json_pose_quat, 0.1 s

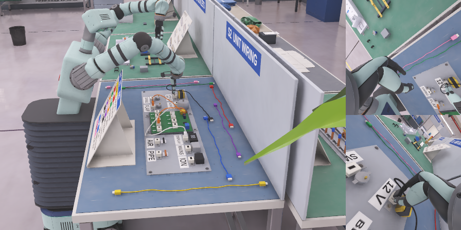R 554 29 848, 0 0 -100, 0 100 0, 9, tips 13 23 105, 13 51 106, 6 38 54. L 502 266 1068, 2 -76 -65, 34 -60 72, 17, tips 13 -19 105, 13 -60 105, 5 -36 62. Base. Camera 374 -2057 1660, 7 91 -42, 100 -9 -2
{"right": {"position": [0.554, 0.029, 0.848], "rotation": [0.002, 0.000, -1.000, 0.000], "gripper": 0.009, "thumb": [0.013, 0.023, 0.105], "index": [0.013, 0.051, 0.106], "middle": [0.006, 0.038, 0.054]}, "left": {"position": [0.502, 0.266, 1.068], "rotation": [0.416, 0.893, 0.162, -0.065], "gripper": 0.017, "thumb": [0.013, -0.019, 0.105], "index": [0.013, -0.060, 0.105], "middle": [0.005, -0.036, 0.062]}, "base": [0.000, 0.000, 0.000]}

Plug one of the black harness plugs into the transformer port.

{"right": {"position": [0.557, 0.030, 0.851], "gripper": 0.000, "thumb": [0.013, 0.030, 0.103], "index": [0.014, 0.043, 0.104]}, "left": {"position": [0.501, 0.266, 1.068], "rotation": [0.415, 0.893, 0.162, -0.064], "index": [0.013, -0.061, 0.105], "middle": [0.005, -0.037, 0.062]}}
